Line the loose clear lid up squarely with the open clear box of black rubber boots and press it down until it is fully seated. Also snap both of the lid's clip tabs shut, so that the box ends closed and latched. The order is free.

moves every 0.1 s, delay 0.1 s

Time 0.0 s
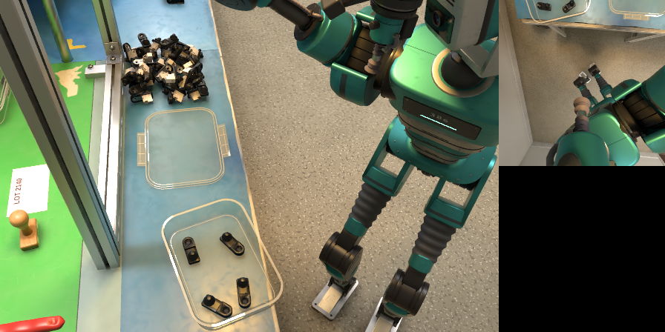C548 R549606392492600494455502589040e497587429

hold
R497502501
R493505503500499500500
R485509507500498500500
R476515510501498499500
R467520514501497499500
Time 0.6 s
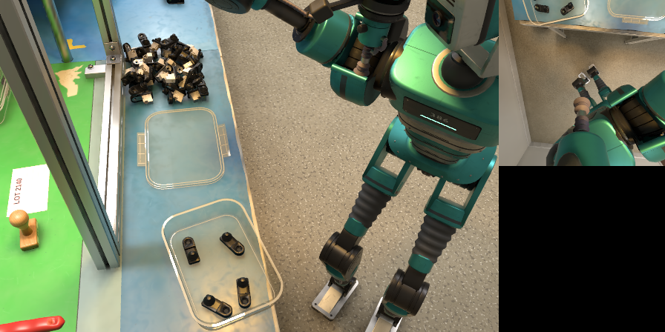C548 R544609394493600494453502588040e494590432

R461524516501496500500
R459526517501495500500
R458526517501495499500e491535543
R458526517501496499500e498531547
R459526518501496500500e504527545
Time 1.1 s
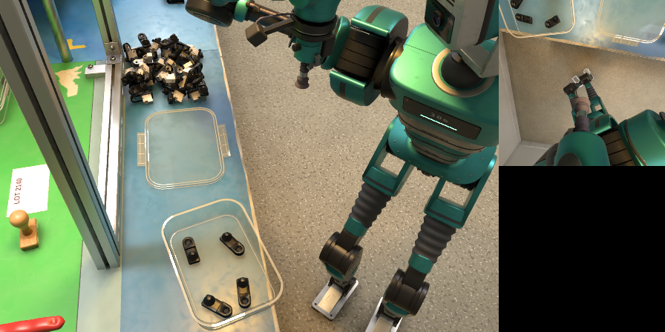C548 R521623403495600495446502584040e485609451

R459525518501495500500e507526542
R459525517501495500500e510524539
R458526517501495500500
R459526517501495500500
R459526517501496499500
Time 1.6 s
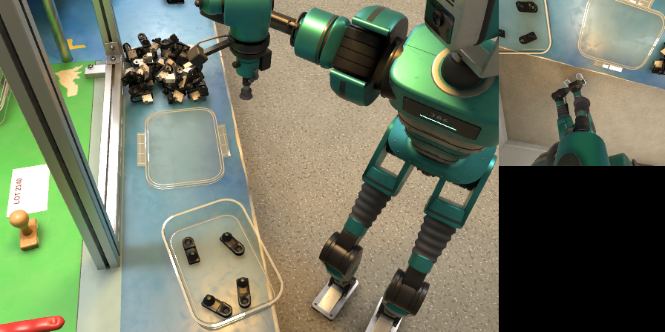C548 R498638413497600497439501579040e490624474

R458526517501496500500
R458526517501495500500
R459527517501495500500
R462530515501495500500
R465534513500495500500
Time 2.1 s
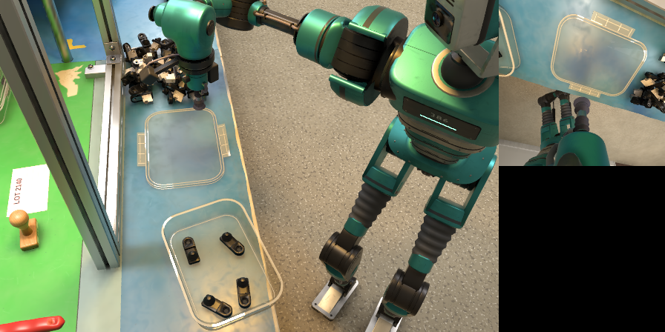C548 R475653423499600499432500574040e496632485

R473538510500496500500
R482542507501496500500
R490537503
R496527501500498501500
R499516500
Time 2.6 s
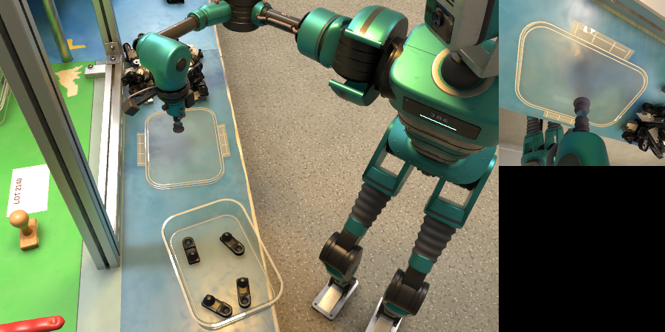C548 R464674427500600500428500569040e498634488

R500507499
R500502499
hold
hold
R500500500500500500460
R501502500
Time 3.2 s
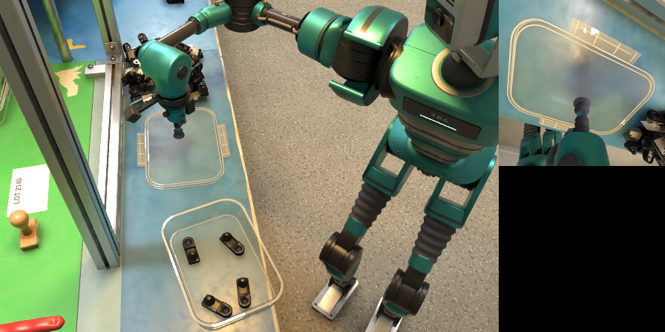C548 R464677427500600500427500568040e498635488

R501505499
R501505499
R502505500
R502505500
R501505500
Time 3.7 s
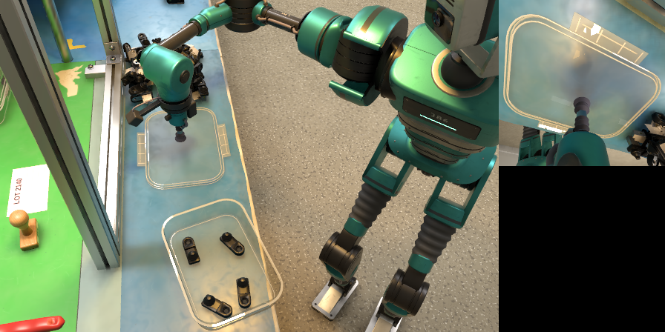C548 R465679427500600500427500568000e499635488

R501506499
R501506500
R501505500
R501505500
R500506500
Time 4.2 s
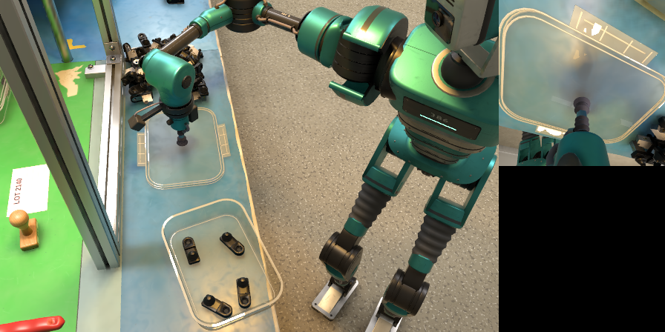C548 R465682427500600500427500568000e499635489

R500506500
R500505500
R500500500
hold
hold
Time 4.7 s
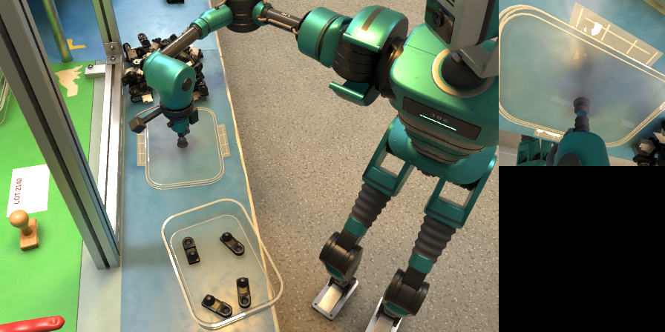C548 R465684427500600500427500568000e499635489

hold
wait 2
R500494499
R500487499
R501476498
R502466496
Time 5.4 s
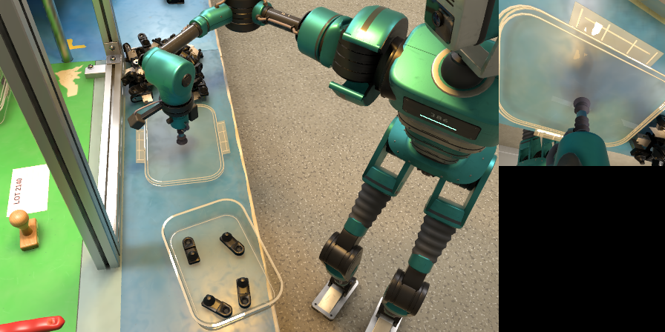C548 R466680427500600500427500568000e499634488

R507463486500499499500
R512467473500498499500
R517479462500497500500
R521492455500495500500
R522498453500495500500
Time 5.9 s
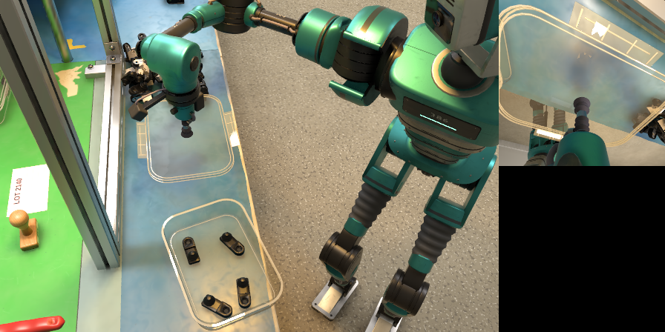C548 R472664413500600500424500565000e493631481

R520498452500495500500
R519499451500495500500
R518500450499495500500
R516500450499495500500
R513501450499496500500
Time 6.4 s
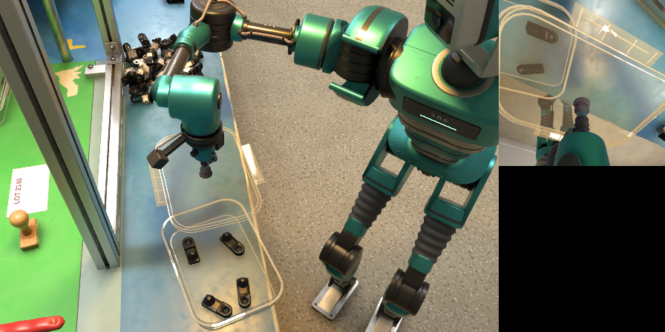C548 R483663385500600500418500558000e483627458

R511502449500496500500
R509502449500495500500e501486450
R508502451499495500500e504486453
R507504456499496501500
R505509471499497501500
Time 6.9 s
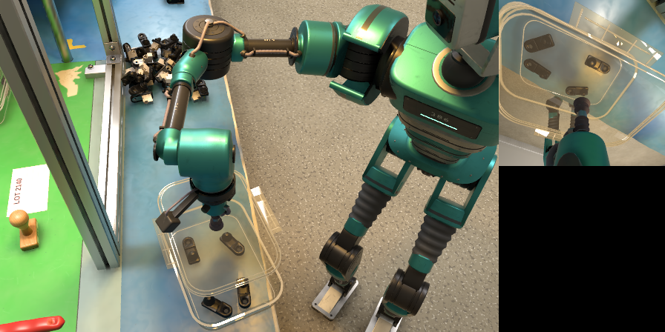C548 R489665358500600501414500550000e482622430

R503512485499498500500
R501509495
R500504499
hold
hold
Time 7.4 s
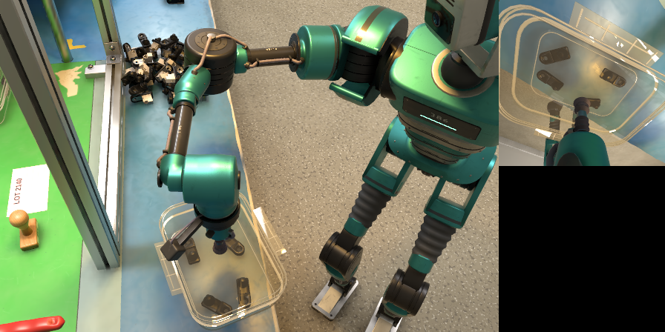C548 R490669351500600500412500548000e484624421

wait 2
R499501500
R498503500
R499505500
R500505500
R500505500
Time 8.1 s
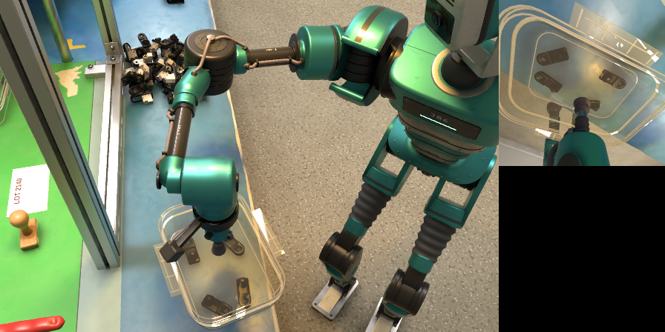C548 R489670351500600500412500548000e484624421

R500506500
R500506500
R500505500
R500505500
R500506500
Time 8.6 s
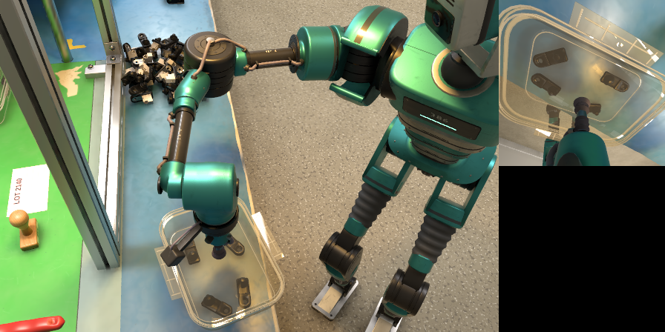C548 R489673351500600500412500548000e484626421

R500508500
R500510500
R500500500
hold
hold
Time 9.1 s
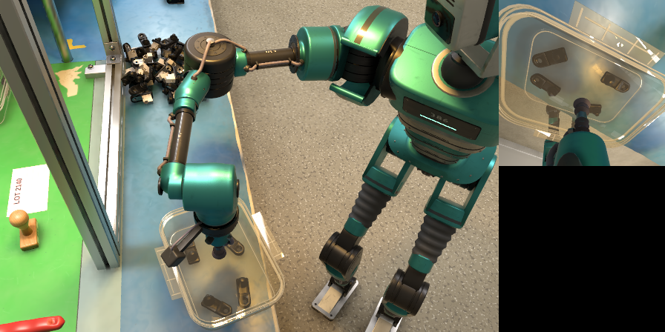C548 R489673351500600500412500548000e484626421

R500499500
hold
hold
R500499500500500500530
hold
R500498500
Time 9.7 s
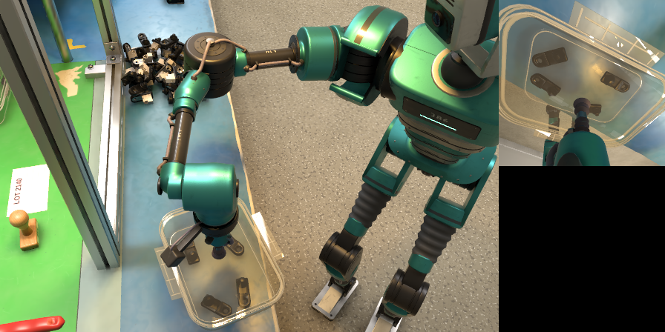C548 R489673351500600500412500548000e484626421

R500497500
R500496500499500501500
R500494500497500502500
R499488500494500503500
R496483499491500505500
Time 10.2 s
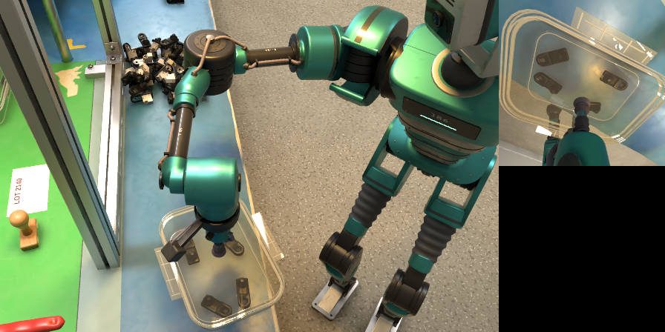C548 R489671351498600497412500548040e484625422

R488484495488500507500
R480488491487500507500
R475493490486500507500
R472497489485500508500
R472500489485500509500
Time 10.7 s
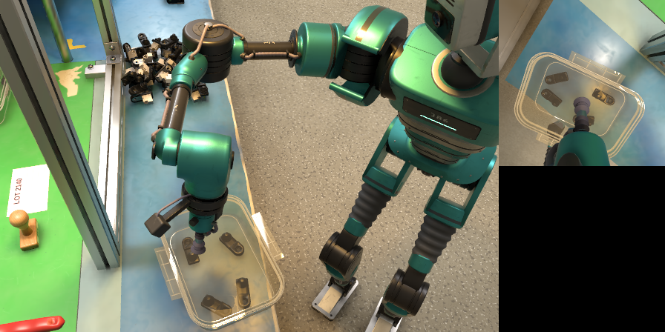C548 R480664347485595473412500548040e482624429

R472501489486500508500
R473503489487500507500
R477508491490500506500
R487513494494500504500
R497518498
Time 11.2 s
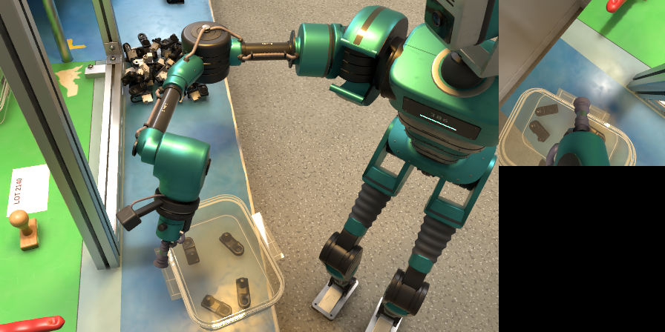C548 R466666342473584452412499548040e482628433

R502517501
R503515502
R502512501e500500501
R502510501
R502506501
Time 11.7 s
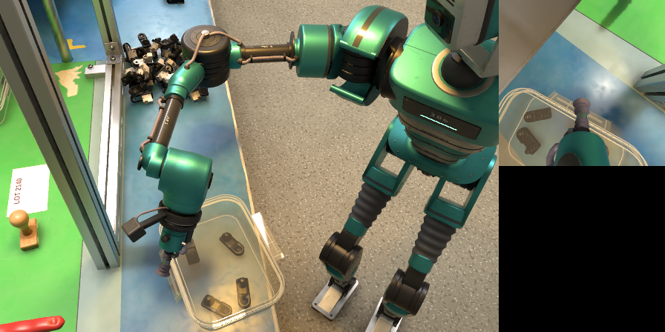C548 R466674342473583451412499548040e481630434

hold
R500500500
hold
R500499500
R500495500499500500500
R499489499
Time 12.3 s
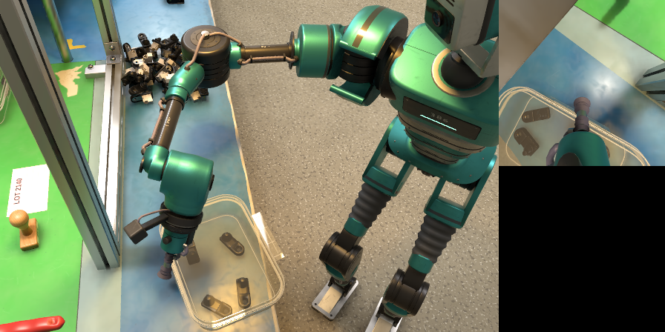C548 R467675342473583451412499548040e481630434

R499479499497500501500
R503472501496500502500
R518477508495500503500
R534487513494500503500
R543495517494500503500
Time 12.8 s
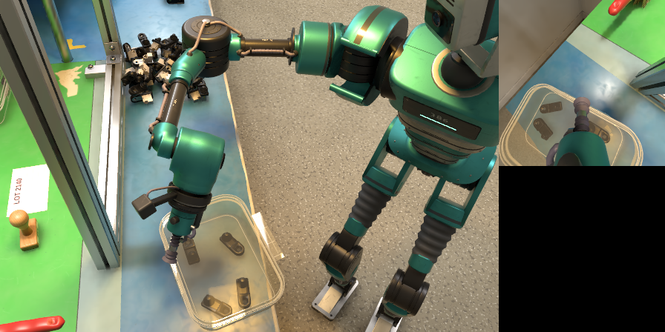C548 R472664344470578445412500548040e481627438

R545499518494499503500
R545500518493499503500
R546501518494500502500e500496508
R546501518494500502500
R544502518494500503500
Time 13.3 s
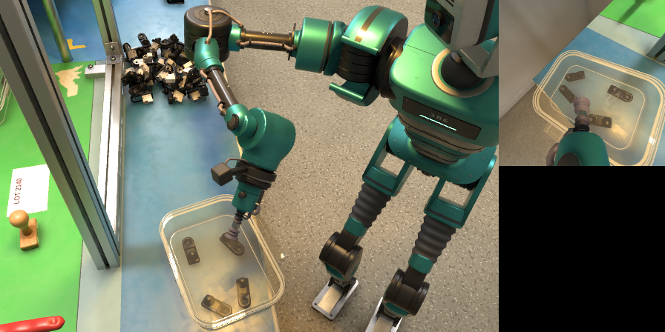C548 R497664354466569436412501548040e482626446

R539509516495500502500
R531516512497499501500
R516520505499499501500
R503522501
R498519499500500500500
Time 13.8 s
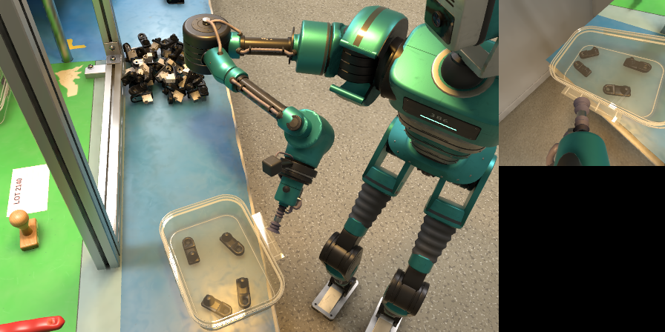C548 R513671360464563431412501547040e481629443

R498515499e500504498
R498513499
R498510499
R498505500
hold
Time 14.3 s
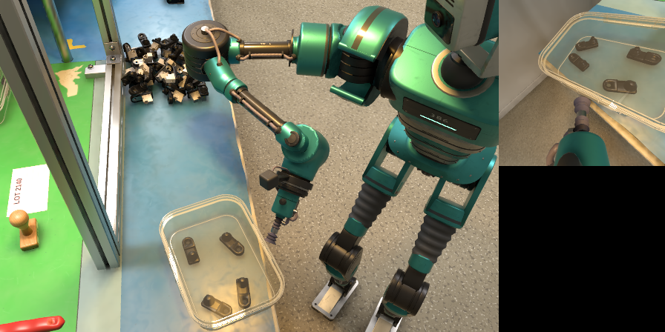C548 R512678360464563431412501547040e481632442

R500500500
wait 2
R500495500
R501489500
R502480501
R503470502
